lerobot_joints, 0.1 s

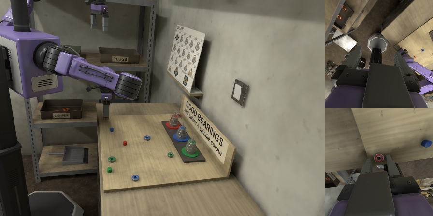R joints 67 67 90 135 -81 -98 135, 341 -203 913, 0 0 -100, -58 -81 0, 44. L joints 150 7 48 69 12 -115 79, 492 50 1317, 0 0 -100, 0 -100 0, 94. Torso joints 819. Base. Camera -412 -1122 1481, 74 54 -40, 62 -78 11
{"right_j1.pos": 67.0, "right_j2.pos": 67.0, "right_j3.pos": 90.3, "right_j4.pos": 135.2, "right_j5.pos": -81.4, "right_j6.pos": -98.5, "right_j7.pos": 135.5, "right_grip.pos": 47, "left_j1.pos": 150.1, "left_j2.pos": 6.5, "left_j3.pos": 48.2, "left_j4.pos": 69.0, "left_j5.pos": 12.2, "left_j6.pos": -115.0, "left_j7.pos": 78.8, "left_grip.pos": 100, "t1.pos": 818.6, "forward.pos": 0.0, "left.pos": 0.0, "turn_left.pos": 0.0}

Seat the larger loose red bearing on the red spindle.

{"right_j1.pos": 66.1, "right_j2.pos": 66.8, "right_j3.pos": 89.7, "right_j4.pos": 134.8, "right_j5.pos": -83.2, "right_j6.pos": -97.3, "right_j7.pos": 135.0, "right_grip.pos": 47, "left_j1.pos": 150.1, "left_j2.pos": 6.5, "left_j3.pos": 48.2, "left_j4.pos": 69.0, "left_j5.pos": 12.2, "left_j6.pos": -115.0, "left_j7.pos": 78.9, "left_grip.pos": 100, "t1.pos": 818.5, "forward.pos": 0.0, "left.pos": 0.0, "turn_left.pos": 0.0}
